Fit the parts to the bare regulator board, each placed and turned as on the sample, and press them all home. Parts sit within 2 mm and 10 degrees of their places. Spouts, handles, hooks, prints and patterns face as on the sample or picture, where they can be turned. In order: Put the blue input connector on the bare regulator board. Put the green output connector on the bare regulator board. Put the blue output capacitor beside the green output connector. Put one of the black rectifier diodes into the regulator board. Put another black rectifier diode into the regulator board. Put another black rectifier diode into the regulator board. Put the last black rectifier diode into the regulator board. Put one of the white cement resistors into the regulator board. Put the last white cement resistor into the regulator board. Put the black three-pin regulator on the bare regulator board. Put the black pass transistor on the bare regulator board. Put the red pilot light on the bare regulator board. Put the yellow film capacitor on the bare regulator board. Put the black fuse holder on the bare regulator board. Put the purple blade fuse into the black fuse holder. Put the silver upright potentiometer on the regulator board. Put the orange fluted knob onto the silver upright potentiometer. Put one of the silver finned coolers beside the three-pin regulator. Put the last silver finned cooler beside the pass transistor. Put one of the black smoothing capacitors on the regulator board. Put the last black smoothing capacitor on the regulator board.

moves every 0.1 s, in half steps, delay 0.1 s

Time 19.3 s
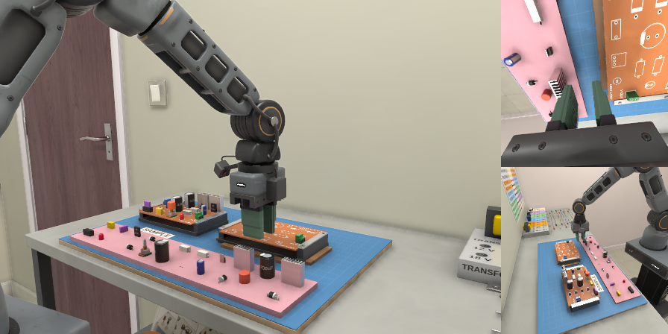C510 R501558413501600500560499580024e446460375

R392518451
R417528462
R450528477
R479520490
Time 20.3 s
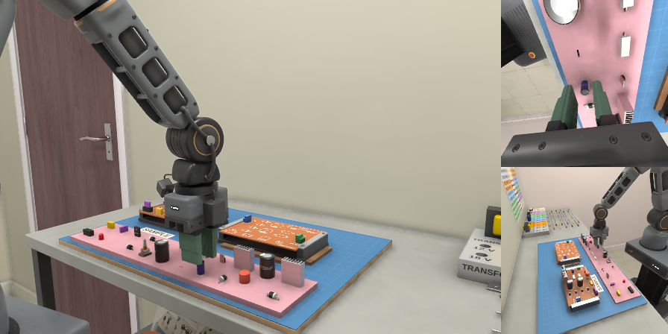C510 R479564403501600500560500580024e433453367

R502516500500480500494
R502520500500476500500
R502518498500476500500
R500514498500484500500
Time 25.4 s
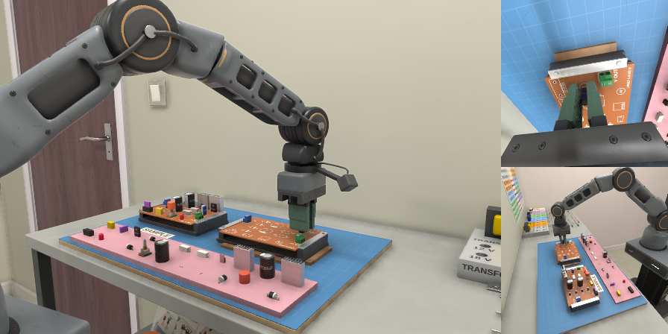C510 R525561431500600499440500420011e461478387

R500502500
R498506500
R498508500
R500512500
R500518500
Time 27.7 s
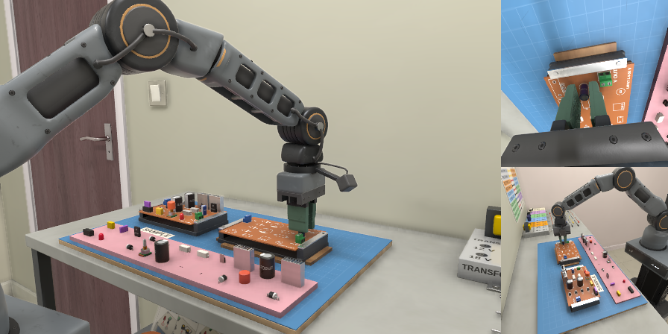C510 R525561431501600500440500420016e461478387

R491474467
R480488440500500500508
R469496407
R459500382
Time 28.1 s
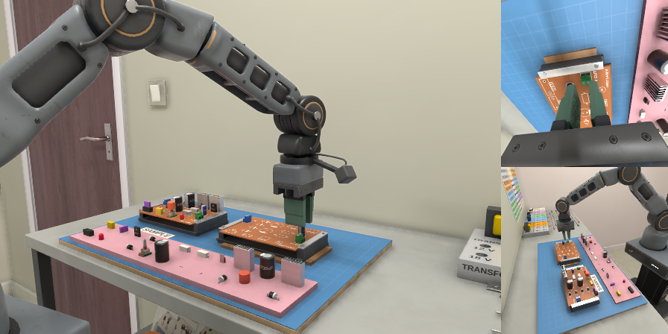C510 R522556423501600500440501420016e458472382

R455502365
R455506365
R458516375
R462528392
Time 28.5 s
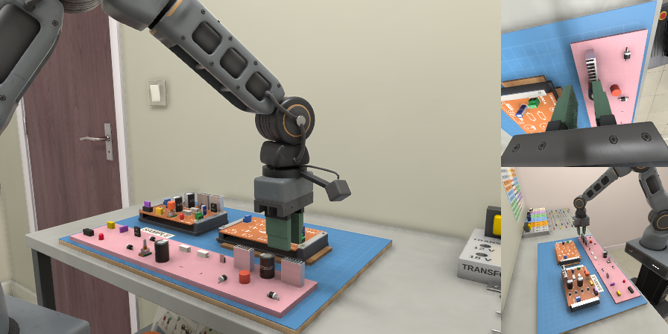C510 R513557396501600500440501420024e449460369

R473540425
R486544456
R494536481
R499524494
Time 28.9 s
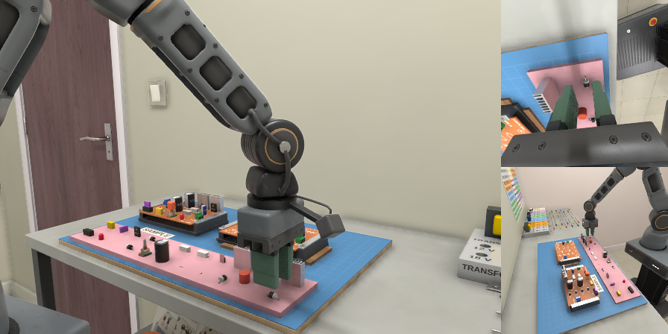C510 R508565382501600500440501420024e447457363

R500512498500502500500
hold
hold
hold
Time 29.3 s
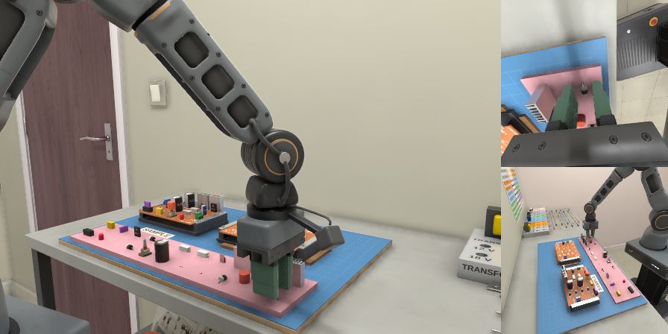C510 R507567381501600500440500420024e449458363

R500506502500498500491
R502514500
R500514500
R500510500
hold
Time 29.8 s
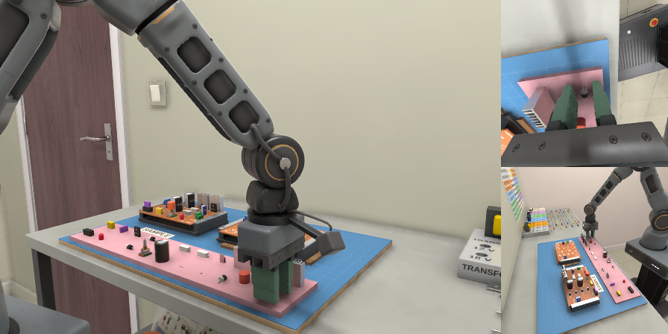C510 R508569381500600500440500420024e450459363

hold
hold
R500500500500500500482
hold
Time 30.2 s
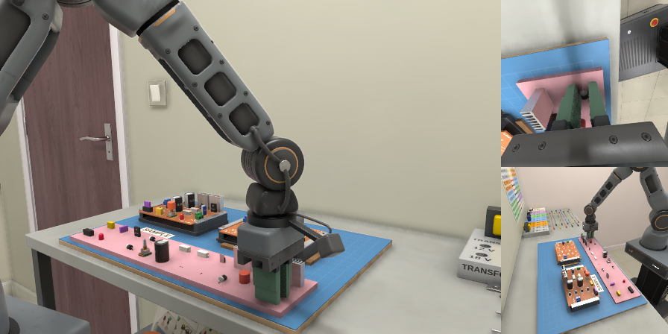C510 R507570381501600500440500420015e451459363

hold
hold
hold
R502490500
R502478500
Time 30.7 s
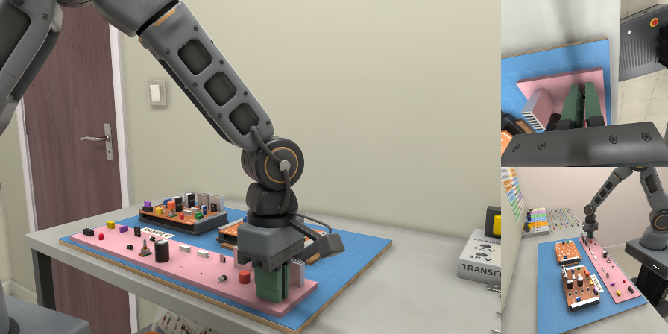C510 R507570381500600500440500420007e451459363

R500460502
R499448506
R499450526
R499464550
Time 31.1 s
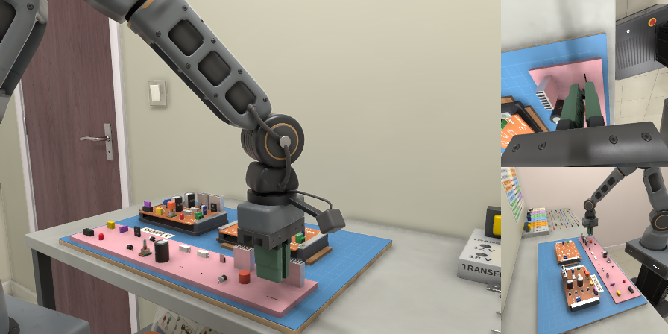C510 R508561382501600500440501420007e446457362

R500482584
R502496609
R502500625
R500500627500500500500
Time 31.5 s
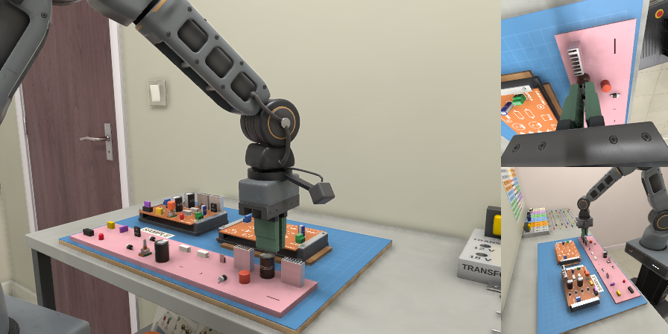C510 R508558401501600499440500420007e446458368

R500500629
R502502629
R502502627
R500504625
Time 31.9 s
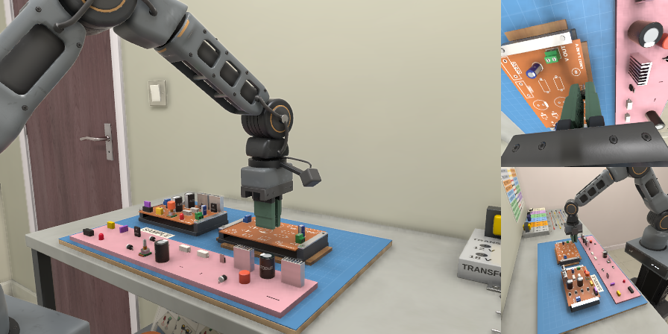C510 R509558428501600499440500420007e450465381

R501512619
R502522609
R502524581
R501520550
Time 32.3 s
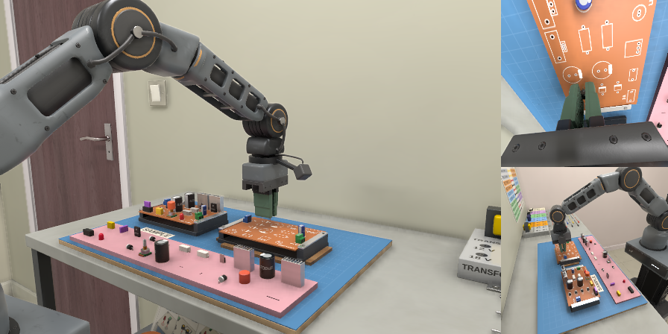C510 R509560451501600499440500420007e453477394

R500510522
hold
hold
hold
R502500500500502500500
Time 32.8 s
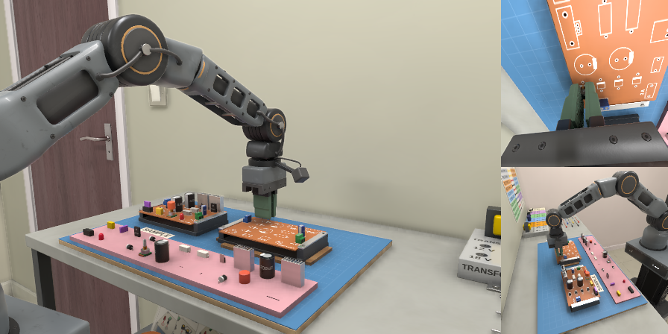C510 R509562456501600500440500420007e455482398

hold
R502502498
R502504498
R500506500
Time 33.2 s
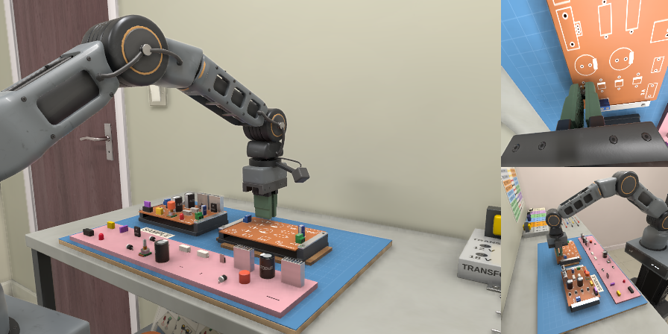C510 R509562456501600500440500420007e455482398

R500508500
R500512500
R500518500
R500526500
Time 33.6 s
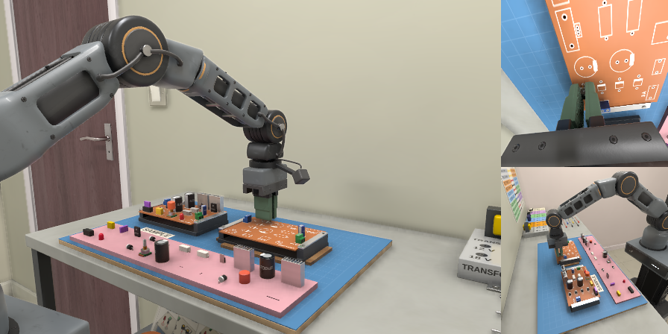C510 R509563456501600500440501420007e455482398

R500532500
R500534500
hold
hold
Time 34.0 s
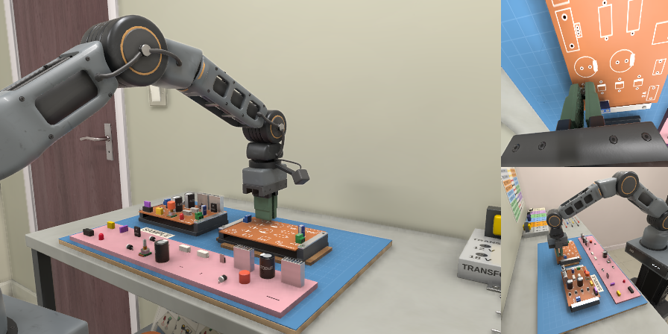C510 R509563456502600501440502420007e455482398

R500518500
R500504500
R500498500
R500494500
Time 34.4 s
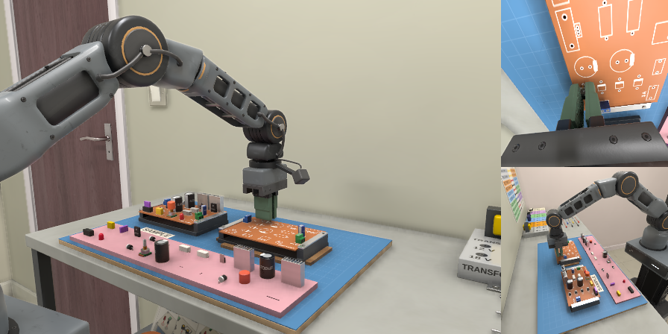C510 R509563456501600500440500420007e455482398

hold
hold
hold
R500502500
R500504500
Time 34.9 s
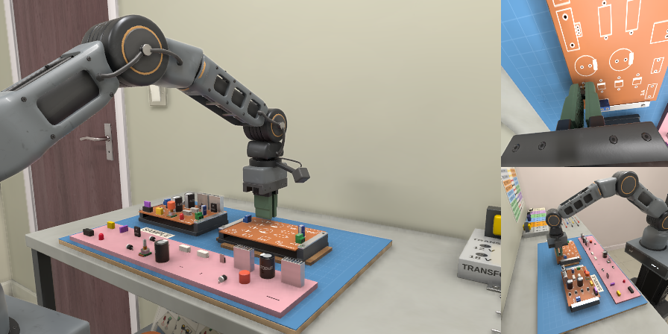C510 R509562456501600500440500420007e455482398

R500506500
R500508500
R500512500
R498518500
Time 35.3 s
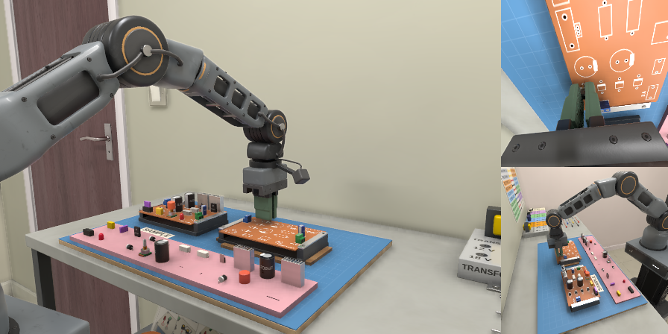C510 R509563456501600500440500420007e455482398

R498524500
R498528498
hold
hold
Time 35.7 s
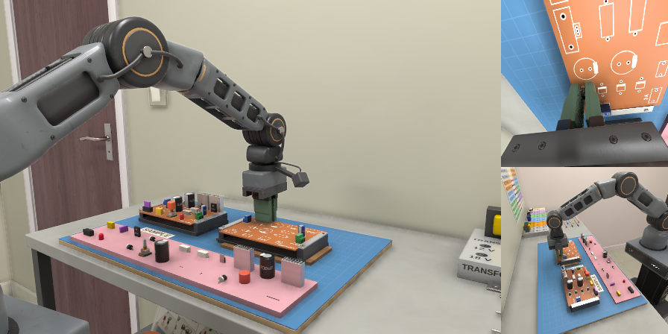C510 R509565456502600500440501420007e455482399

R500512500
R500502500498500502510
R500500500498500502505
hold
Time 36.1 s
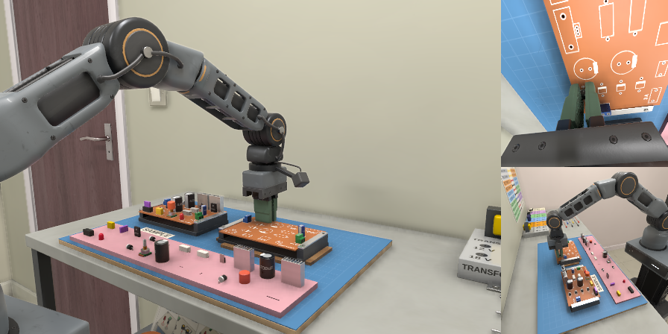C510 R509565456501600500440500420007e455483399

hold
hold
hold
R500500500
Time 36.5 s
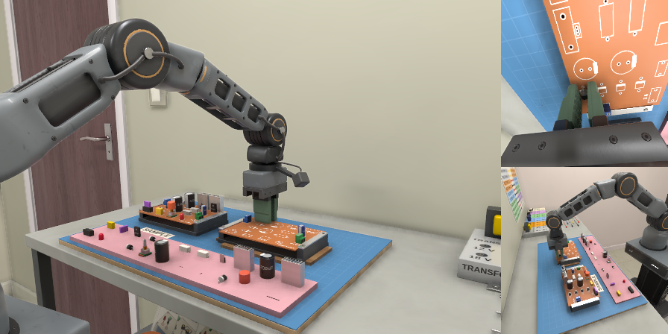C510 R509565456501600499440500420012e455483399

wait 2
R500490500
R500480498502498500500
R497472492502492500500
R492474477500484500500
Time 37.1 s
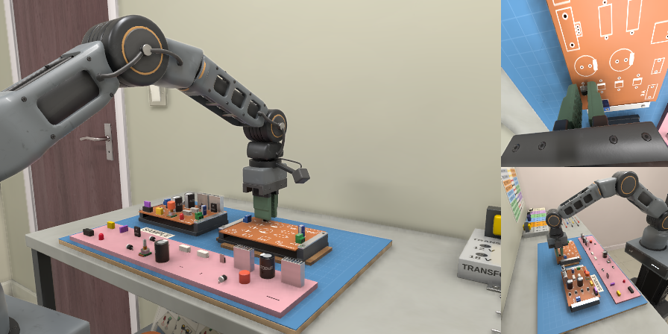C510 R509562455501600500441501420012e455482398

R485482450498464500500
R475494421500442500505
R466498398500424500500
R461498382500412500500
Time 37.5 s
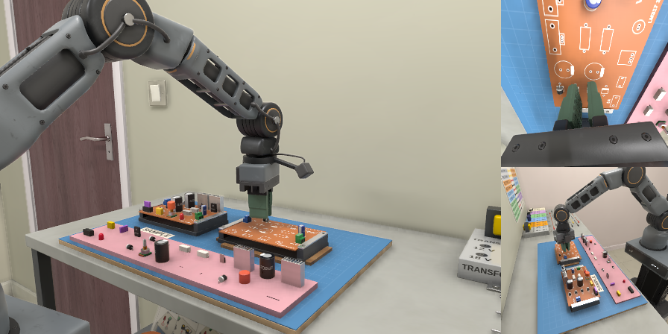C510 R505559443501600500468500405012e451473392

R460500378500408500500
R460500376498406500500
R460500378498406500500
R461500382498410500500
